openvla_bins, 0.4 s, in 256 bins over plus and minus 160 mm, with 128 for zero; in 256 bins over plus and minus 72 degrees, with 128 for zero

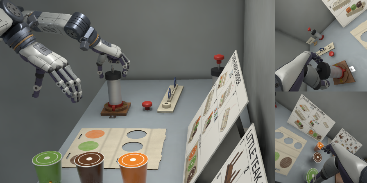R -203 7 1068, 6 94 35, 96 4 -28, 96, tips 15 -12 123, 21 106 124, 4 106 125, -13 107 122, -28 104 102. L -90 -64 1543, 5 83 56, -99 11 -8, 67, tips 15 -6 124, 24 -88 126, 6 -88 125, -10 -40 62, -21 -39 56. Base. Camera 614, -7 -94 -35

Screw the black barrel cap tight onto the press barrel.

128 128 128 128 128 128 255 128 128 128 128 128 128 128 128 128 128 128 128 128 128 128 128 128 129 108 130 127 148 128 123 128 128 131 128 128 134 128 128 128 131 128 128 129 128 128 128
